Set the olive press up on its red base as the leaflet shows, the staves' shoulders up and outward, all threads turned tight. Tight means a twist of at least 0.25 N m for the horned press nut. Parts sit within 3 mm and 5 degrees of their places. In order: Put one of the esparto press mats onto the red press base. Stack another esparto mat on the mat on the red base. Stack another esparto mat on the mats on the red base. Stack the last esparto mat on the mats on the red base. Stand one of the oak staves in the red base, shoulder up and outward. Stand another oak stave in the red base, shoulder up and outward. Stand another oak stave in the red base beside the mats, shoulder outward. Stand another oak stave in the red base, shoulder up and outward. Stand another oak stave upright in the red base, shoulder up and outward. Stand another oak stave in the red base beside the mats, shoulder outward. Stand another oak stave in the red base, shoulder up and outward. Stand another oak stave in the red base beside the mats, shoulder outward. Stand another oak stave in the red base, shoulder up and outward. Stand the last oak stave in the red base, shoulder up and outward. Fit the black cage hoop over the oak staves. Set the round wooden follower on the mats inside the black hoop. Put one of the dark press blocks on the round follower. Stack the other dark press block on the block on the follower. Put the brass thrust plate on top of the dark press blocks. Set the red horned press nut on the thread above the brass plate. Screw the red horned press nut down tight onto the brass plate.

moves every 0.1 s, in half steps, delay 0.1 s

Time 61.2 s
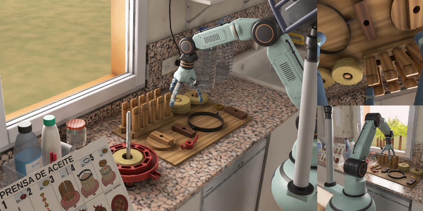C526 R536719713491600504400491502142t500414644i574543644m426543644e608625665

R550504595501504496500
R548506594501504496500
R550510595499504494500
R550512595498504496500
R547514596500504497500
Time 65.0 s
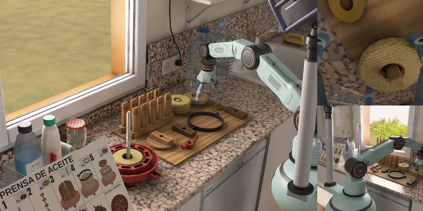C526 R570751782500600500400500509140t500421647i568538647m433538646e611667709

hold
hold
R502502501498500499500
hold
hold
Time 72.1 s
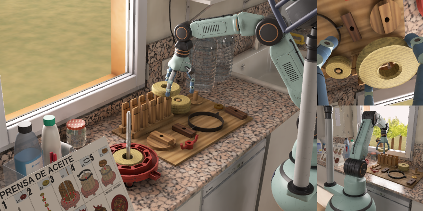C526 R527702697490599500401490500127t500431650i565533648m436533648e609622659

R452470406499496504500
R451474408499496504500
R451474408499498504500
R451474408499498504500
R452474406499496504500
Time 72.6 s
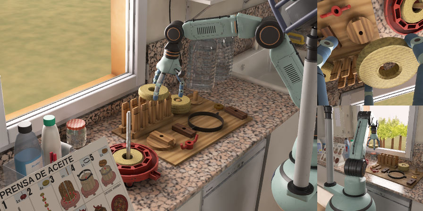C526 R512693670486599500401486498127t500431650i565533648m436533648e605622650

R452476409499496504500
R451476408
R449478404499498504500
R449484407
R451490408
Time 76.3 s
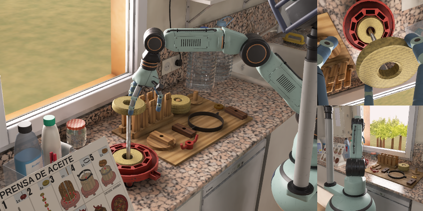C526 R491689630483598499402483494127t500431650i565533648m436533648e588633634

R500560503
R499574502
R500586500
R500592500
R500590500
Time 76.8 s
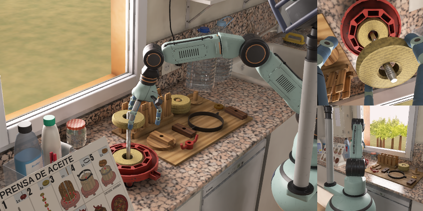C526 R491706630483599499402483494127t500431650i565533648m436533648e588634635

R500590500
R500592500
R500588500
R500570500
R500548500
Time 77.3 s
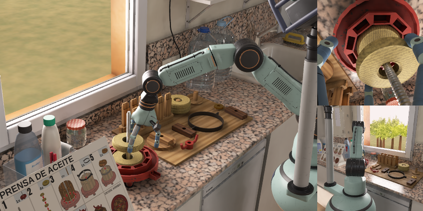C526 R491731630483599499402483495127t500431650i565533648m436533648e583639635

R500536500
R500530500
R500518500
hold
hold
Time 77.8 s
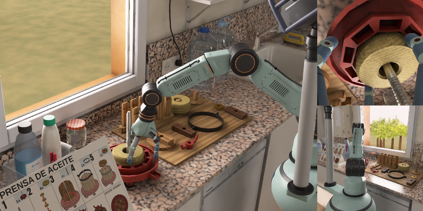C526 R491741630483598499402483494127t500431650i565533648m436533648e580643635

hold
hold
hold
hold
hold
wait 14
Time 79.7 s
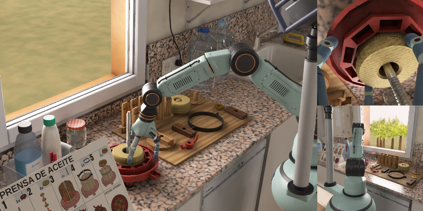C526 R491741630483598499402482494127t500431650i565533648m436533648e580643635

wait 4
R502494501
R502488501499500502500
R500496500
R500508500
R500510500
hold
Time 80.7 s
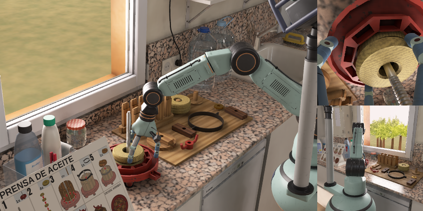C526 R491741630482598499402482494126t500431650i565533648m436533648e581642635

hold
R500500500500500500500
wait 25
R502500501
R503498500
R503500500
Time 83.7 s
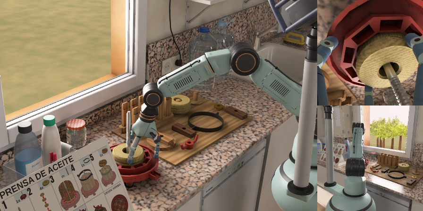C526 R491741630482598499402482494127t500431650i565533648m436533648e581642635

R503500500
hold
hold
Rt500496500i494500502m506500502
Rt500490498i501505500m498505500
Rt500487497i506508498m493508498
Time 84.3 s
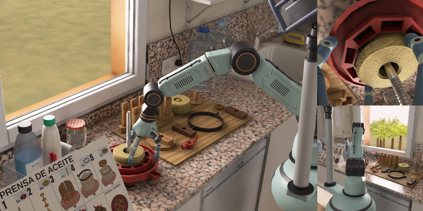C526 R491741630482598499402482494129t500429649i565533648m435533648e581642635

Rt500490497i507508498m493508498
Ri506506497m494506497
R500502500i503502499m497502499
Rm499500500
Ri499500500
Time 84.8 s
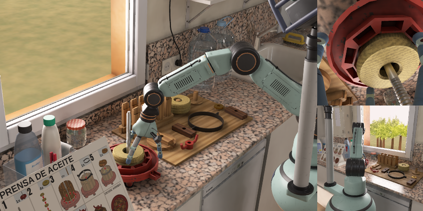C526 R491741630482598499402482494142t500417646i573542646m427542646e581642635

Rm501499500
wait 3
R506476502t500497498i503501498m497502498
R513452507
R525442528500504500500i503501499
R536448553498508499500
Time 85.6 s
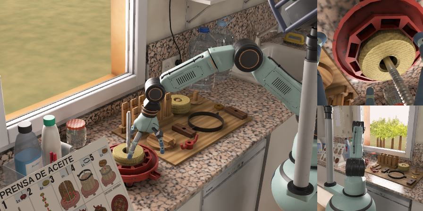C526 R493734631482598499402482495142t500414645i574543644m426543644e583639635

R541458579496512499500
R545466594496514499500
R545472602497516498500
R541476604498520496500
R537478606498522496500
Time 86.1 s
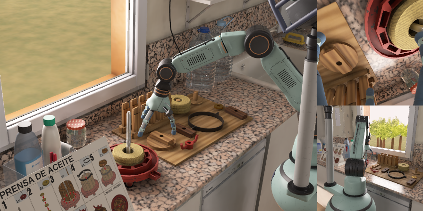C526 R505724654482598498402482508142t500414644i575543645m426543644e594629644

R536478605495524496500
R536480607496524495500
R533482608496526495500
R532482607496528495500
R533484608497528493500
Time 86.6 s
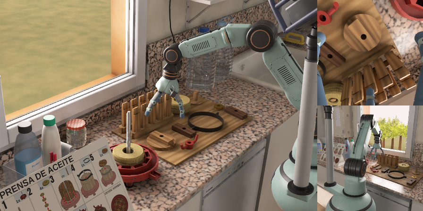C526 R514719683485599498406487531142t500414644i575543645m426543644e600627655

R533486608497528493500
R533488608497530493500
R533490608500530493500
R534492606500528493500
R537496606499528492500
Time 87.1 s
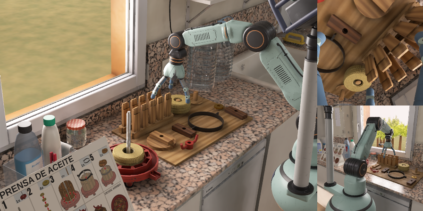C526 R523715712491600499417493555142t500414644i575543645m426543644e600631667

R541502604499528492500
R544512603500528493500
R547524598502524494500
R550544585503520492500
R548562567502516494500
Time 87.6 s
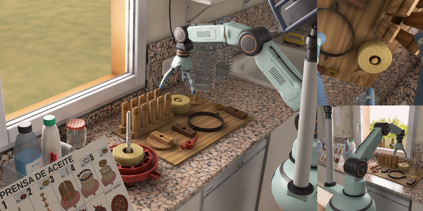C526 R535719740497600499432499574142t500414644i575543645m425543644e600641681

R532570541502510497500
R519564518501504498500
R505538504
R501514498
hold
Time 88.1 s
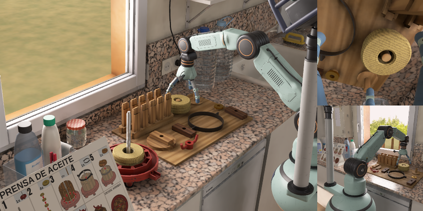C526 R541733747500600500437500578142t500414644i575543645m426543644e600647688

R500498500
R500502500
R501518498
R501534496501500498500
R500542497
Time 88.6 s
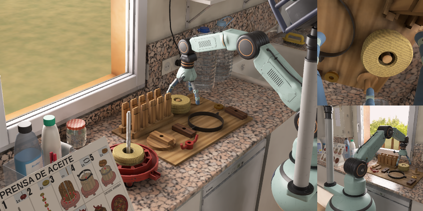C526 R542735747500600500437500578142t500414644i575543645m425543644e600647688

R500542497
R501536498
R500526500
R500514500
hold
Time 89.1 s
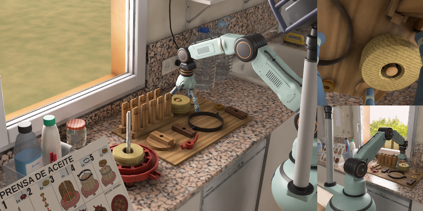C526 R542745747500600500437500578142t500414644i575543645m425543644e599650689

R500500500
Rt500508502i494497502m503498502
hold
Rt500506502
Rt500500501i494497501m503498502
Ri495497501m505497501
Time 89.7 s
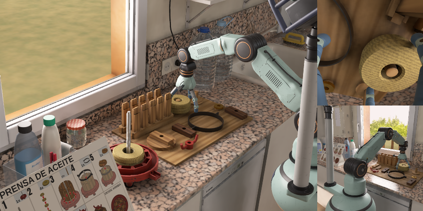C526 R542745747500600500437500578142t500421646i570541646m428541646e599651689

Rt500504500i499500500m506497500
Rm504498500
Rm499501500
Rt500503500
Rt500503500
Rt500503500
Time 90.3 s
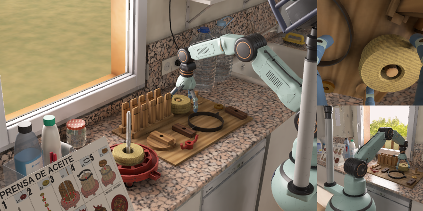C526 R542745747500600500437500578140t500426647i569540646m430540646e599651689

Rt500502500
Rt500502500
hold
Rt500498500i497498501m503498501
Rt500501501i492495503m508495503
Rt500501500i495497500m505497500
Ri500499500m500501500
Ri501501500
hold
Rt500501500
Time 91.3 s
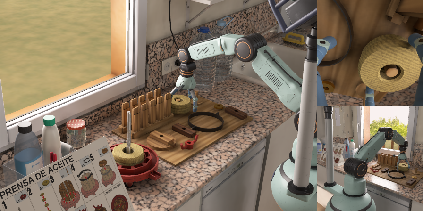C526 R542745747500600500437500578135t500430647i568538646m431539646e599651689

Rt500498500i499500500m501500500
Rt500500501i494497502m506497502
Rt500504501i489494503m511494503
Rt500508502i486492504m514492504
hold
Ri487495503
hold
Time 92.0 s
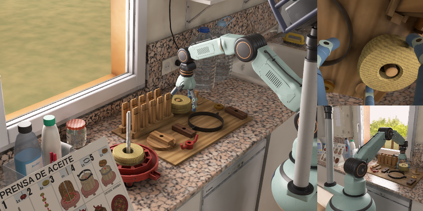C526 R541745747500600500437500578127t500436649i566535648m434536648e599651689

hold
hold
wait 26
R501482498
R501464498
R500450500
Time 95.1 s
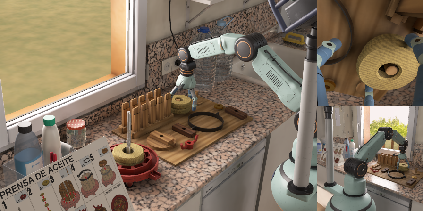C526 R542743747500600500437500578124t500437649i564534648m434535648e599650689

R505444496
R518430481499496502500
R533420465499492502500
R531418446499488504500
R521422429498482506500
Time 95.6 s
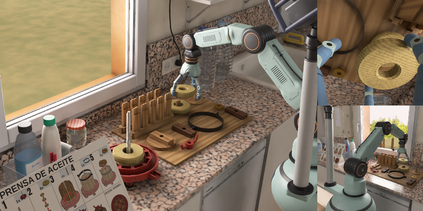C526 R546725741499600500434500575123t500437649i564533648m435534648e604640684

R504432416498476506500
R486440411499474504500
R471446407501472506500
R461454408500470507500
R453460412500470507500
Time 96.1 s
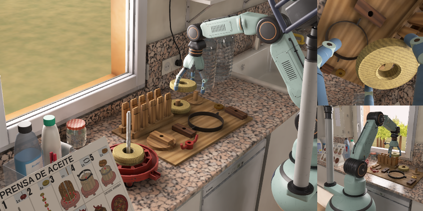C526 R544708718493600499419495558123t500437649i564533648m435534648e613623668

R447462413500470507500
R444466410501472506500
R441468411503472507500
R440470412503474507500
R438472411503474507500
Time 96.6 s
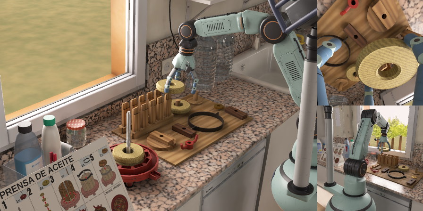C526 R529699694488599498407489534123t500437649i564533648m435533648e612620658

R440474412501476506500
R439476414502478504500
R440476412502480504500
R441476411504482505500
R442478409504482505500
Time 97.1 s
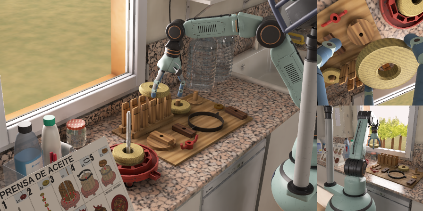C526 R512692670485599498402485513123t500437649i564533648m435533648e606621650

R442478409502484504500
R445482409500486503500
R446482404502488504500
R450486402503488502500
R455492406502490501500
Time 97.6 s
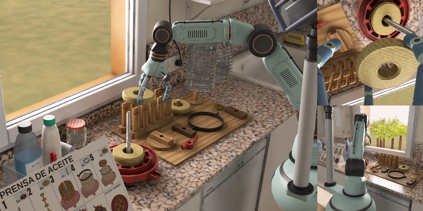C526 R497687645483599499401483500123t500437649i564533648m435533648e596627641

R466504424500492503500
R478514445500496503500
R491510471
hold
R500500500
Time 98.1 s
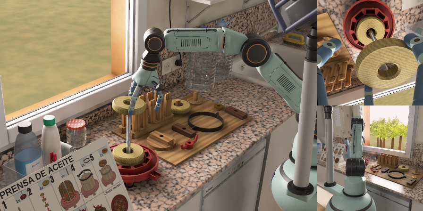C526 R491689630483598499402483495123t500437649i564533648m435533648e588633634

hold
hold
hold
hold
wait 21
R500514500
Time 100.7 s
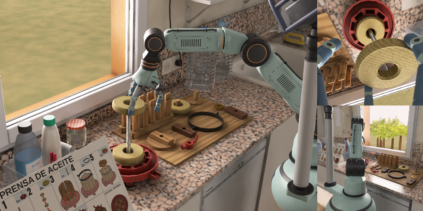C526 R491689630482598499402482495123t500437649i564533648m435533648e589633634

R501534498
R503552500
R500562500
R499572502
R500582500
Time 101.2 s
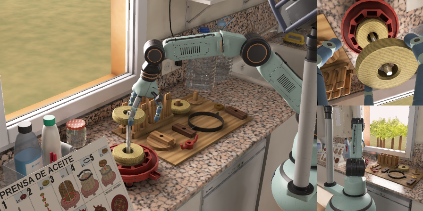C526 R491701629482598499402482495123t500437649i564533648m435533648e589633634

R500584500500498500500
R500580500
R500580500500500500500
R500572500
R500554500
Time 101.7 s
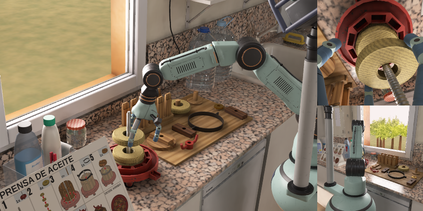C526 R491724629483599499402483494123t500437649i564533648m435533648e585637634

R502540501
R500530500
R500526500
R500516500
hold
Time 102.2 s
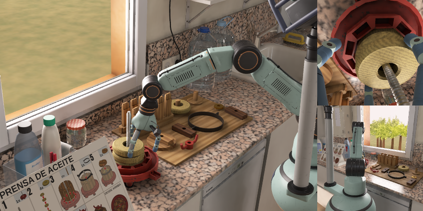C526 R491734630483599499402483494123t500437649i564533648m435533648e582640635

hold
hold
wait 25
R501492498
R503488500
R503496500
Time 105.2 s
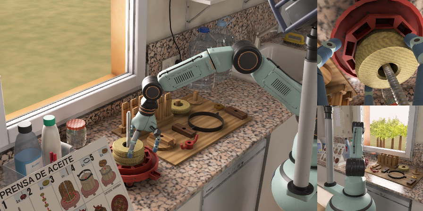C526 R491733629483599499402483494123t500437649i564533648m435533648e582640635

R500508500
R500510500
hold
hold
hold
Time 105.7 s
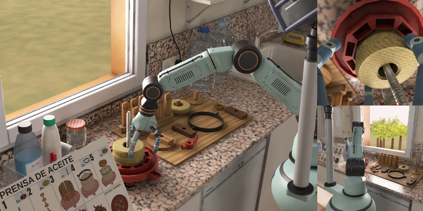C526 R491734629483599499402483494123t500437649i564533648m435533648e582640635

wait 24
Rt500499500i490498502m510498502
Rt500493499i495501501m505501501
Rt500485498i503506499m497505499
Rt500483498i507508498m493508498
Rt500487498i507508498m494508498
Ri506505498m495505498
